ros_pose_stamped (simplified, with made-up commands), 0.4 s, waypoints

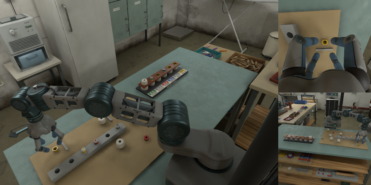R 628 414 84, -1 0 -100, 64 -77 0, 57, tips 0 -38 158, 38 0 157, 0 38 157, -38 0 157. Base. Camera -34 474 771, 56 -54 -64, -72 -69 -4
pose: {position: {x: 0.6275, y: 0.4142, z: 0.0836}, orientation: {x: 0.941, y: 0.337, z: -0.004, w: 0.001}}
gripper: {position: 0.0567}
thumb: {thumb_x: 0.0000, thumb_y: -0.0382, thumb_z: 0.1578}
index: {index_x: 0.0383, index_y: 0.0000, index_z: 0.1575}
middle: {middle_x: 0.0000, middle_y: 0.0375, middle_z: 0.1572}
ring: {ring_x: -0.0376, ring_y: 0.0000, ring_z: 0.1573}
base: {forward: 0.0000, left: 0.0000, turn_left: 0.000}

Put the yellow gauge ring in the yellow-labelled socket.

pose: {position: {x: 0.6286, y: 0.4129, z: 0.0676}, orientation: {x: 0.939, y: 0.345, z: 0.001, w: 0.002}}
gripper: {position: 0.0572}
thumb: {thumb_x: 0.0000, thumb_y: -0.0388, thumb_z: 0.1571}
index: {index_x: 0.0387, index_y: 0.0000, index_z: 0.1569}
middle: {middle_x: 0.0000, middle_y: 0.0376, middle_z: 0.1571}
ring: {ring_x: -0.0375, ring_y: 0.0000, ring_z: 0.1573}
